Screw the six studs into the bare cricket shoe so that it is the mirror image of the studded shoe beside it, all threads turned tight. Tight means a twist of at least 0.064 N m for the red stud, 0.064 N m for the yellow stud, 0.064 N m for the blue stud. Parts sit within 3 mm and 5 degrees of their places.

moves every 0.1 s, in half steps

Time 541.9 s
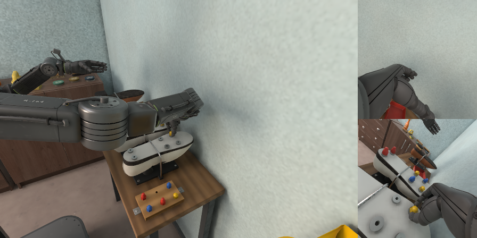C532 R497616409499600500450500587008t513524604i513552606m505536563r491533556l482533550e464558335 L409575475593509464464498407081t513510603i518411604m503411605r489410602l476412586e296608452

Rt500499500i501494500
Rt500505499i501494498
Rt502516494i503484493m500500498r500501498l500500498
Rt503527489i505475487m500500497r500500497
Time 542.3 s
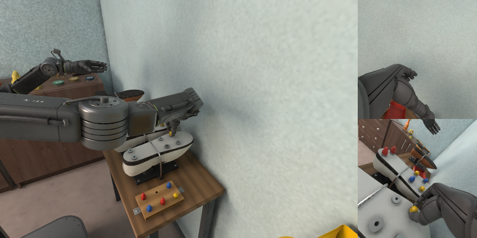C532 R497616409500600500450500587005t513526604i514549605m505537562r491534555l482533549e464558336 L409575476593509464464498407081t513510603i518411604m503411605r489410602l476412586e296608452

Rt503529487i505473486
R498498498500506498500i505473485m500500497r500500498l501500498
R500498498500544498500t504528487m500500497r500500498
R500498498500584498500r500500498l501500498e505474428
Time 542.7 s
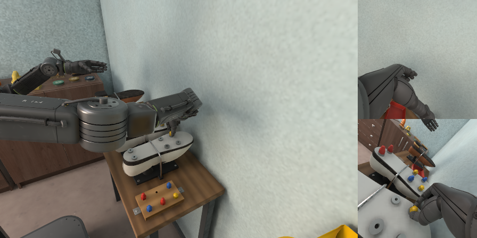C532 R497616409500600500454500589004t512526604i513549605m505537558r491533552l482533547e464558334 L409575476593509464464498407081t513510603i518411604m503411605r489410602l476412586e296608452

R500498496500614498500m500500497r500500498l500500498
R498498496500624500500
R498500496502622500500t503527488m500500497r500500498l500500498
R496500498504616500500
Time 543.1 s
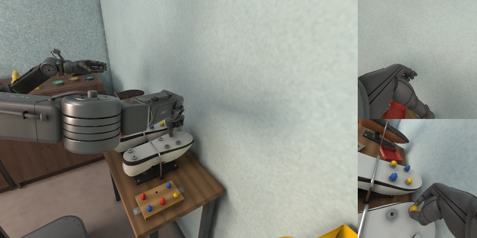C532 R497616409500600497517502599004t513527604i513550605m505537555r492533550l482533545e464550323 L409575476593509464464498407081t513510603i518411604m503411605r489410602l476412586e296607452

R496500498504612500500e500470496
R496500498504620498500m500501498r500501498l500501499
R498498496502630498500e502502532
R500498496502638496500
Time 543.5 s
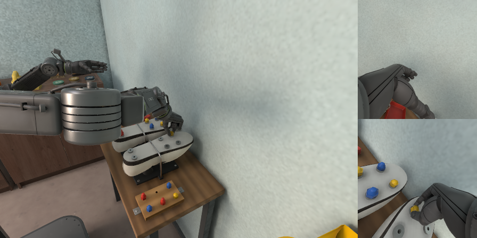C532 R497617409498600499572502569003t510528603i513551605m505538553r492534548l482534544e464546323 L409575476593509464464498407081t513510603i518411604m503411605r489410602l476412586e296607452

R500498496500638496500e500500582
R498498496500622496500
R496498496498602496500e493490588
R496498494498586498500t507526488r500501499l500501499e490478581
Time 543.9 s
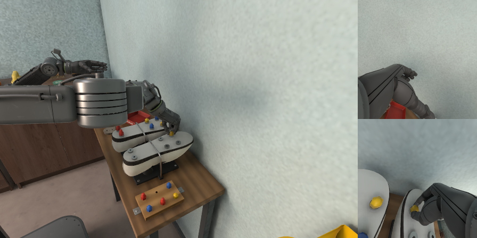C532 R497616409500600501600500502003t510528603i514551605m505538553r492534548l482534544e464546335 L409575476593509464464498407081t513510603i518411604m503411605r489410602l476412586e296607452

R496498494498580498500e486470583
R495498492498578500500e482468583
R495498492498578500500e478472583
R493498491498578500500t509525489r500501500e471468590
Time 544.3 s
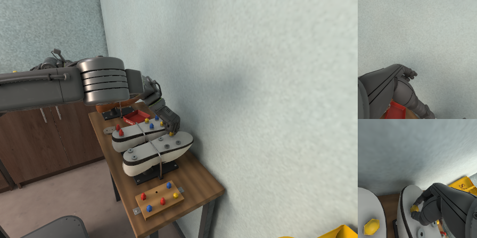C532 R498617409500600501592500461003t509528603i514550605m505538553r492535547l481535543e462541348 L409575476593509464464498407081t513510603i518411604m503411605r489410602l476412586e296607452

R493498491498574500500e467470588
R493498491498554500500t511525488e471474570
R493498491498534500500t509518493i502479490e480490547
R492498493498518500500t504505499i500494498e488500527
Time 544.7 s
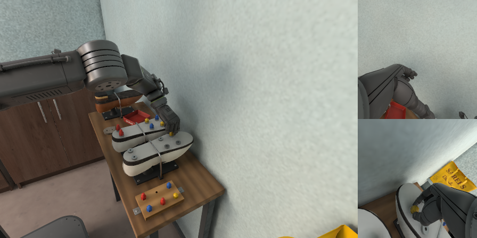C532 R498617409501600500577500437003t506529603i516549605m505538553r492536547l482535543e458537359 L409575476593509464464497407081t513510603i518411604m503411605r489410602l476412586e296607452

R492498493498512502500t502499500i499501500e491502517
Rt502498500i499502500e495506514
Rt502498500i499502500
R494498496500502500500t501497500i499501499
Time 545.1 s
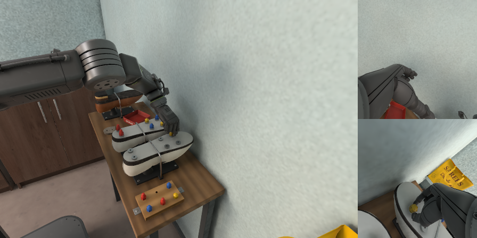C532 R497616408500600500575500434007t507526603i515554606m505538553r492536547l482535543e457537360 L409575475593509464464498407081t513510603i518411604m503411605r489410602l476412586e296607452

R498498498t502494501i499504500m500499502r500499501l500500501
Rt503493501i498507499m500499505r500498503l500499503
Rt504494501i498506500r500499505l501497504
R500494498t503497501i498503500m500500505r500499504l500499503
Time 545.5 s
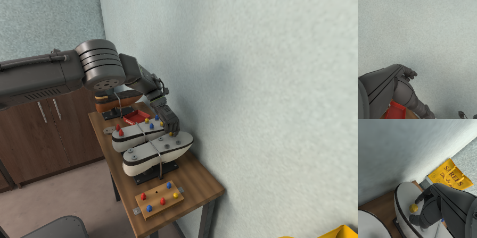C532 R497617409500600500575500434016t511520604i513561605m505537557r492534551l482533546e457537360 L409575476593509464464498407081t513510603i518411604m503411605r489410602l476412586e296607452

R498476496500498500500i499500500m500500505
R499454492500494500500t501500500r500500502l500500501e499466490
R500438468500470500500t501500500m500500503r500500504l501499503e506434450
R501434438500442500500l501499503
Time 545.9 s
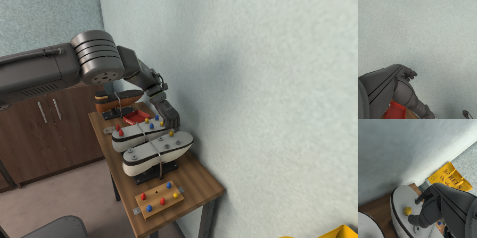C532 R497610407500600500580500440017t512519604i513560605m506537562r492534554l482533548e457532358 L409575476593509464464498407081t513510603i518411604m503411605r489410602l476412586e296607452

R499450404500416500500r500500502l500500501
R497472381500398502500l500500501e525464303
R494494373500390502500e519520271
R492508373500384502500e501568247
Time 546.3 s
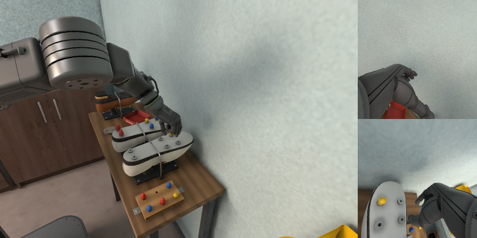C532 R497605391500600500598500483017t512519604i513560605m506537562r492534555l482533550e461524330 L409575476593509464464498407081t513510603i518411604m503411605r489410602l476412586e296607452

R493526379502384500500e477602256
R497546385502384500500e454616286
R499572404500384498500e448612338
R500594424500386498500e456588394
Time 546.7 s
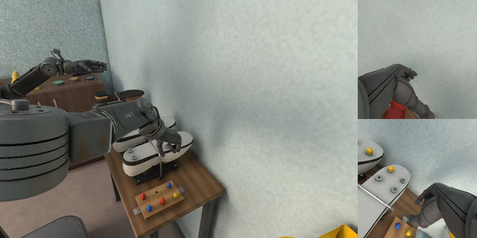C532 R496613372499600499585501553017t512519604i513560605m506537562r492534555l482533550e456540294 L409575475593509464464498407081t513510603i518411604m503411605r489410602l476412586e296607452

R500608448500396498500e476562452
R502610468502412498500e496540494
R503592486502440498500e511528519
R504568494502466498500e509524517
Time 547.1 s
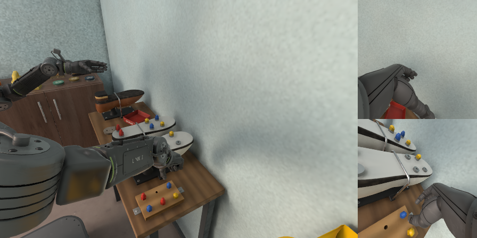C532 R497630367500600499552501585017t512519604i513560605m506537562r492534555l482533550e454549289 L409575475593509464464498407081t513510603i518411604m503411605r489410602l476412586e296607452

R500538498
R498518498
hold
hold
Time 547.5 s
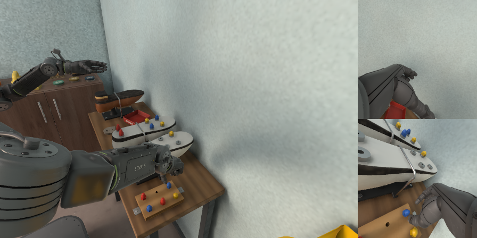C532 R497633366500600500549500587017t512519604i513560605m506537562r492534555l482533550e454551291 L409575475593509464464498407081t513510603i518411604m503411605r489410602l476412586e296608452

hold
R498516500
R498530500500502500500
R496542500
R496544500500504500500t500502500i500498500
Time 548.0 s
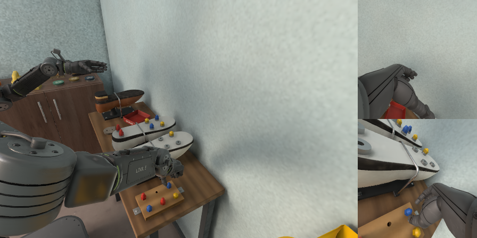C532 R497637367500600500549500587017t512519604i513560605m506537562r492534555l482533550e455552292 L409575475593509464464498407081t513510603i518411604m503411605r489410602l476412586e296608452

R498538498t500503500i500497500
R498530498t501507499i501493499m500500498r500500498l500501498
R498518498500498500500t500504500i500496500m499500500r499500500l501500500
R498508500500496500500t500504500i500496500m500500501l500500501
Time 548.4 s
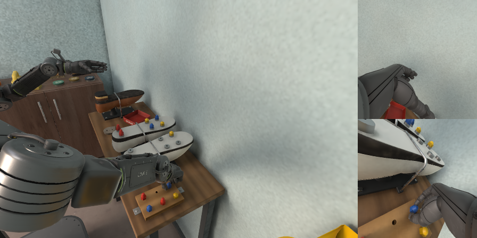C532 R497643366500600500550500586009t513524604i513555605m505537561r492534554l482533549e456554294 L409575475593509464464498407081t513510603i518411604m503411605r489410602l476412586e296608452

R498502500500494500500m500500501r500500501
R498498500500494498500t500503500i500497500
R498492500t500503500i500496500
R498480500500496500500t500504500
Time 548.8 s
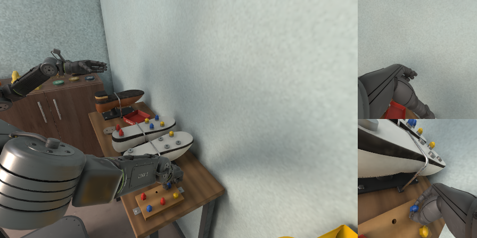C532 R497643366500600500548500588006t513526604i513553605m505537562r492534555l482533550e456554294 L409575475593509464464498407081t513510603i518411604m503411605r489410602l476412586e296608452

R498458500500494500500t500502499i500498499
R498434500500488500500t500507498i501494498m500500498r500500498l501500498
R498406500500470500500t500508497i501492497m500500497
R498382502500450500500r500500497
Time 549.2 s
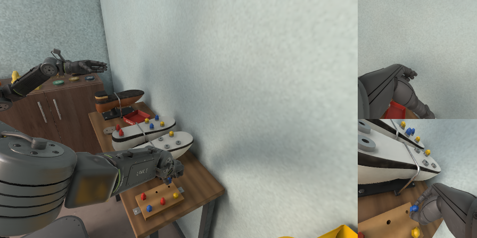C532 R497634366500600500542500591005t513527604i513552605m505537561r492534554l482533549e455551291 L409575475593509464464498407081t513510603i518411604m503411605r489410602l476412586e296608452

R499366510500434500500t501508498i501492498m500500497l501500498
R500360522502424500500m500500497r500500498
R506372549502418502500r500500498l500500498
R514390575502418502500e545478592
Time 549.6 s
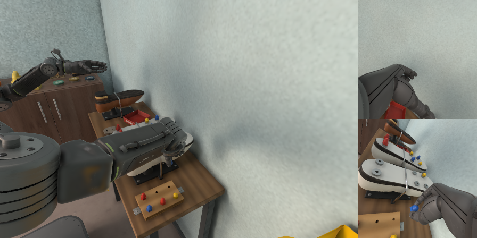C532 R497616368501600499512500599005t513527604i513552605m506537558r492534552l483533547e454548290 L409575475593509464464498407081t513510603i518411604m503411605r489410602l476412586e296608452

R522424606500418502500m500500497r500500498l500500498
R527456622500420500500
R526488626500430500500r500500498l500500498
R521510614502446500500m500501498r500501498
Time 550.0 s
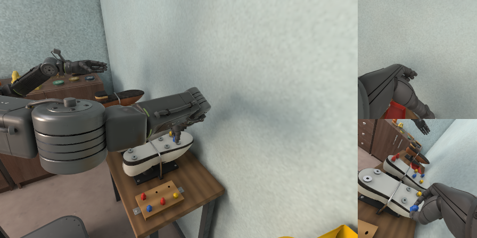C532 R502605384500600499467501594005t513527604i513552605m506537555r492533550l482533545e463547314 L409575475593509464464498407081t513510603i518411604m503411605r489410602l476412586e296607452

R512522581502466498500
R505526544
R501520516
R500512502r499501499l500501499
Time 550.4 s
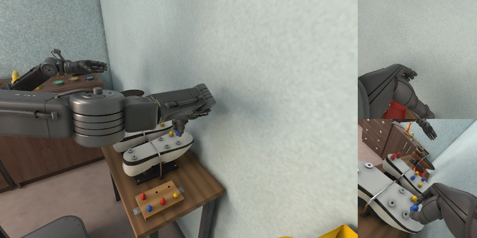C532 R504608397500600500449500586005t513527604i513552605m506538553r492534548l482533544e464551329 L409575476593509464464498407081t513510603i518411604m503411605r489410602l476412586e296607452

R500504500
hold
hold
hold
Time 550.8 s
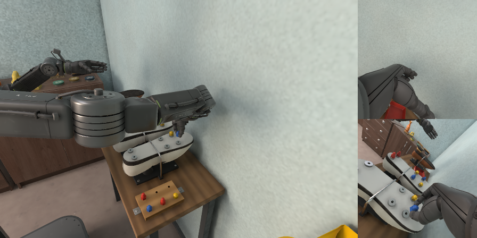C532 R504609397500600500449500586005t513527604i513552605m506538553r491535548l482534543e464552330 L409575476593509464464498407081t513510603i518411604m503411605r489410602l476412586e296607452

hold
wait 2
R498514498t501509497i501491497r500501499l500501500
R500526498t502511497i502490497
R500534496i502489496
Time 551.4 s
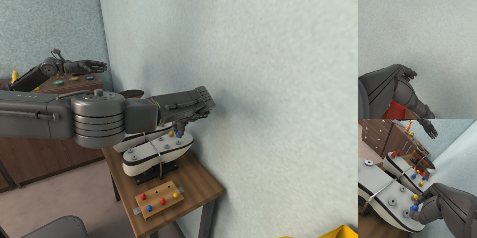C532 R504611397500600500449500586005t513528604i513552605m506538553r491536547l482535543e464553330 L409575475593509464464498407081t513510603i518411604m503411605r489410602l476412586e296607452

R500532498
R498526498498500500500
R496520500
R496510498500506500500
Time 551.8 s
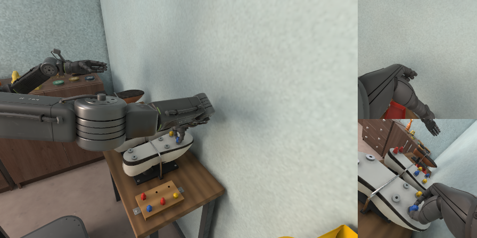C532 R504616397500600500449500586005t513527604i513552605m506538553r491536547l481535543e464555331 L409575475593509464464498407081t513510603i518411604m503411605r489410602l476412586e296607452

R498504498500518500500e501492486
R498502498500556500500
R498502498498596500500t501512496i501490497
R498502498500622500500e497448410
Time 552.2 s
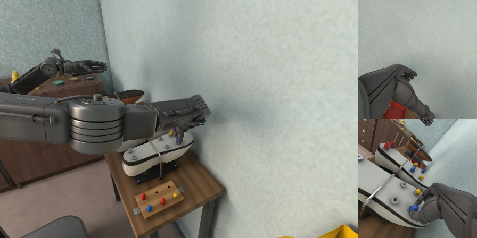C532 R505616397500600498471502596005t513527604i513551605m506538553r491536547l481535543e464553325 L409575476593509464464498407081t513510603i518411604m503411605r489410602l476412586e296607452

R496500498502626498500
R496502500504618498500
R496502500504608500500e494416500
R496502498504598500500e497442512
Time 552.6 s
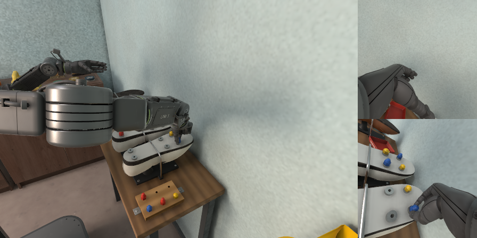C532 R504616397500600498536502593005t513528604i513552605m506538553r491536547l481535543e463541317 L409575475593509464464498407081t513510603i518411604m503411605r489410602l476412586e296607452

R494502498504596500500e499480508
R496502500502612498500e503520508
R500500498502632498500
R502500498502646496500
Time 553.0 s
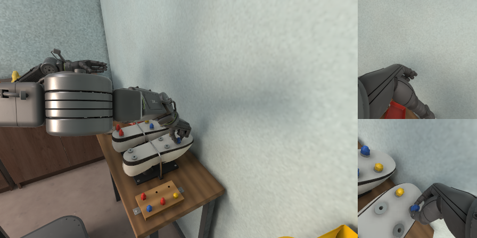C532 R504616397498600499582502558004t511529604i513553605m506538553r491536547l481535543e464540319 L409575475593509464464498407081t513510603i518411604m503411605r489410602l476412586e296607452

R500500498500646494500t504509497
R500500500500622496500e503506589
R498500500498590496500
R498500498498552498500
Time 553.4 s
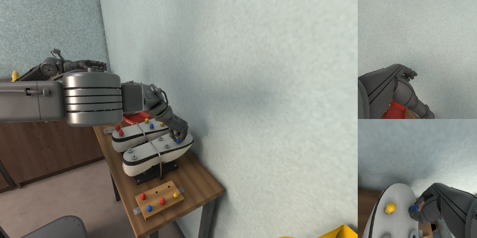C532 R504616397499600500600501491005t513528604i513552605m506538553r491536547l481535543e464542330 L409575476593509464464498407081t513510603i518411604m503411605r489410602l476412586e296607452

R498500498498526498500
hold
hold
hold
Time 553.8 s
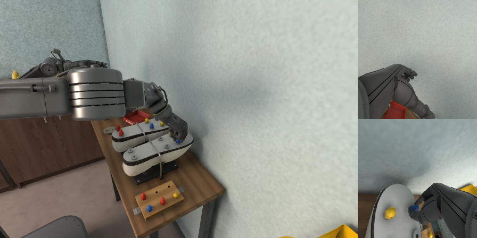C532 R504616397500600500598500480005t513528604i513552605m506538553r491536547l481535543e464542333 L409575476593509464464498407081t513510603i518411604m503411605r489410602l476412586e296607452

Rt501510497
R498500498500504500500t501505499i501495499
Rt500499500i500501500
R498500498500492500500
R498498498500470500500t500498500i500502500
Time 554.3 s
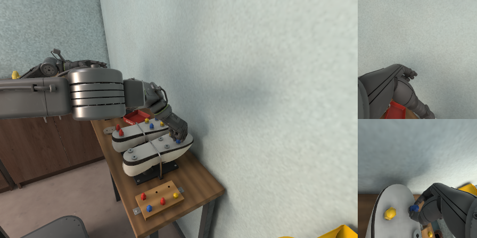C532 R504616397500600500598500480007t513527604i513554605m506538553r491536547l481535543e464542334 L409575476593509464464498407081t513510603i518411604m503411605r489410602l476412586e296607452

R498498498500428500500t500498500i500502500e500492446
R498498498500392500500t500497500i500503500
R498498498500364502500
R496498498500354502500t500497500m500499504r500499504l500500501
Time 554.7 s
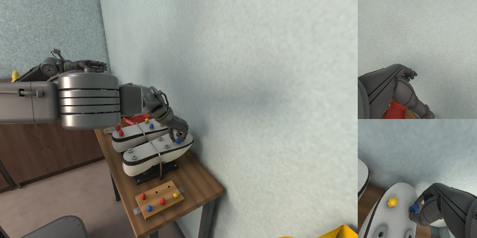C532 R504616397500600499598500518010t513524604i513556605m506538553r491536547l481535543e464541323 L409575476593509464464498407081t513510603i518411604m503411605r489410602l476412586e296607452

R498496498502362500500t500497500m500499506r500499503l501498503
R500496498504376498500m500499506l501498505
R502494500504388498500m500500502r500500502e498530476
R504494500504390498500m500500502l500500503e499564486 Le500498502
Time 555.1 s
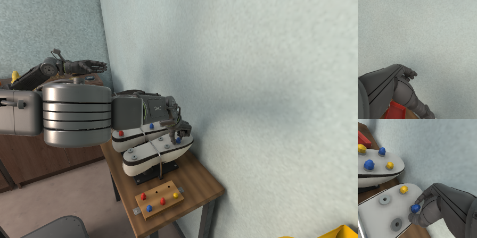C532 R504617397499600498554502584013t513521604i513557605m506536559r491535550l482533547e463542315 L409575475593509464464498407081t513510603i518411604m503411605r489410602l476412586e296607452

R504494502504388500500
R500496498504388500500t500504500i500495500m500500504r500499504l500500502
R498496500506390500500
R496498502506408500500i500495500
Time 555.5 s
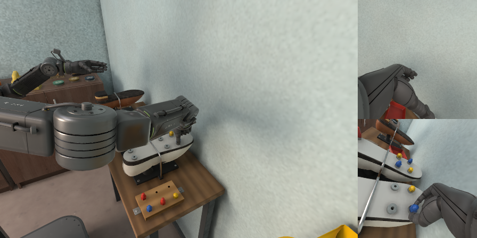C532 R505616397500600498497502600010t513524604i513555606m506536562r492534554l482533550e464553318 L409575475593509464464498407081t513510603i518411604m503411605r489410602l476412586e296607452

R496498502504436500500t500503501i500500499
R496498500502464500500i500501500
R496498498500480500500t500501500
R498500498500512500500t500505498i501493499m500500499
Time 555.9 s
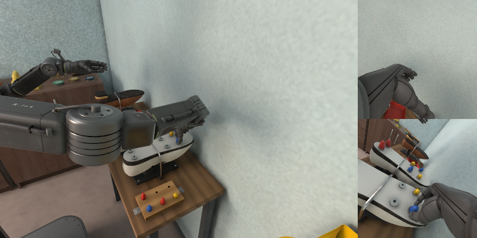C532 R504616397500600500469500595008t513525605i513555605m506537563r492534555l482533550e464557324 L409575475593509464464498407081t513510603i518411604m503411605r489410602l476412586e296607452

R498500500498560498500t501511496i502485496m500500497r500500498l501500498
R498500498498600498500t502516494i503482493
R496498498500620498500m500500497r500500498
R496498498502620498500t501516495i503483494m500500497r500500498l501500498e497442460
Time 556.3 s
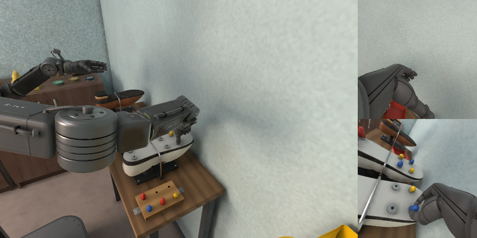C532 R504616397500600498501502600004t513527604i513551605m506537560r492534553l482533548e463553316 L409575476593509464464498407081t513510603i518411604m503411605r489410602l476412586e296607452

R496498500504616500500t501515495r500500498
R496498500504612500500m500500497r500500498l500500498
R496498500504618498500t503515495r500500498l500500498
R498498500502628496500
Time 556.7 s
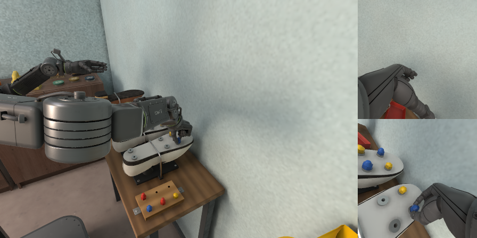C532 R504616397498600498566502575003t511529604i515552606m506537556r492534551l482533546e463546314 L409575476593509464464498407081t513510603i518411604m503411605r489410602l476412586e296607452

R498498500502638496500t505514495i501482493m500500498r500500498l500500498
R500498500500644496500e510510585
R498498500500632496500e509500595
R498498498498602496500i503483493m500501498r500501498l500501499e503486589 Le502498502
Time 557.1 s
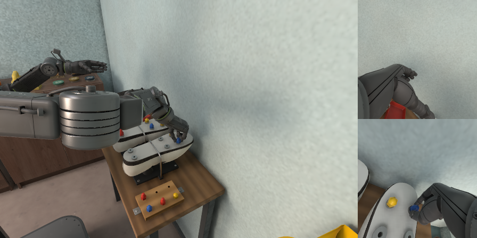C532 R504616397499600500598501518004t513528604i513552605m506537555r492534549l482533544e464547324 L409575475593509464464498407081t513510603i518411604m503411605r489410602l476412586e296607452

R496496500498568498500t501509498i501490497m500500499r500500499e501482570
R496496498498538498500t500501500i500499500m500500501r500500501l500500501e498480546 Le504504500
R498498498498514500500t500499500i500501500l500499501
R498498498500488500500t500499500i500502500m500500501r500500501
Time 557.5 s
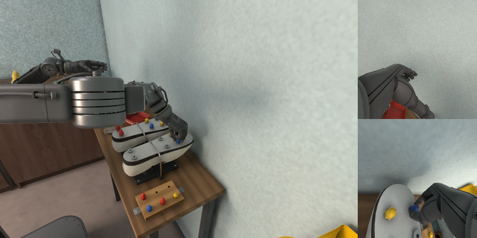C532 R504616397500600500598500480005t513527604i513553606m506537554r492534549l482533544e464544332 L409575476593509464464498407081t513510603i518411604m503411605r489410602l476412586e296607452

R498498498500454500500t500498500i500502500e500490470
R498498498500414500500t500498500i500502500
R498498498500380500500t500496500i500503500
R498498498500360500500m500500502r500500502l501500501e493492413
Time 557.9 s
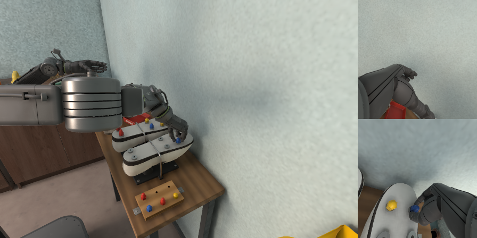C532 R504616397499600499599501516010t513524604i513556606m506537555r492534549l482533545e464543325 L409575476593509464464498407081t513510603i518411604m503411605r489410602l476412586e296607452

R496500496500356500500t500497500m500499504r500500503l501499502
R498498496502368500500t500498500m499500505r500500503l500501503
R500496498504382498500m499500505r500500503l500500503
R504494500504390498500r500500503e500544480
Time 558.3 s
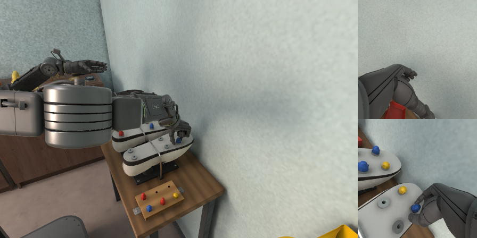C532 R504617397499600498562503579013t513521604i513558606m505537560r492534553l482533548e463542315 L409575475593509464464498407081t513510603i518411604m503411605r489410602l476412586e296607452

R504494502504390498500r500500502e498576494
R502496500504386500500t500502500i500496499m500500501r500500502l500500502
R500496498504376500500t500504500i500494499m500500501
R496498498504372500500t500504500i500494500
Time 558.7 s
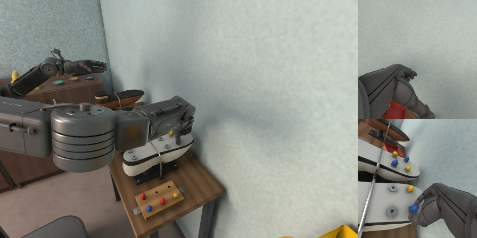C532 R505616397500600498505502600011t513523604i513555605m505536562r492534555l482533550e463553316 L409575475593509464464498407081t513510603i518411604m503411605r489410602l476412586e296607452

R494496502506396500500t500504500i500501500
R494498502504432500500t500503500i500501500
R496498500502464500500t500503500
R496498498500486500500t500501500i500497500
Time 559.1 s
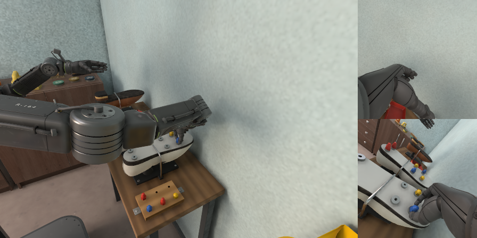C532 R504616397500600500460500591008t513526604i513555605m505537562r492534556l482533550e464558326 L409575476593509464464498407081t513510603i518411604m503411605r489410602l476412586e296607452

R498498500500532500500t500506498i501491498m500500499r500500499l500500499
R500500500498582500500t501512496i502485496m500500497r500500497l501500498e496476427
R498498498498616498500t502517494i503484494
R496498498500626498500m500500497l501501498
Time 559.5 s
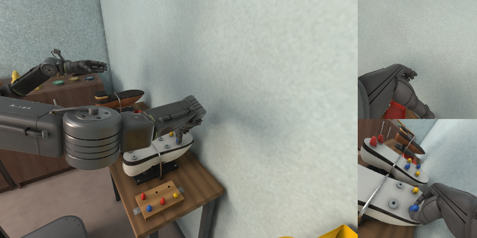C532 R505616397500600498489502599004t513527604i514551605m505537560r492534553l482533549e464555319 L409575475593509464464498407081t513510603i518411604m503411605r489410602l476412586e296607452

R496498498504622498500t501516494i502484494m500500497r500500498l501500498
R496498500504618500500r500500498
R494498500504614500500t503515495m500500497r500500498l500500498
R496498500504622498500r500500498l500500498
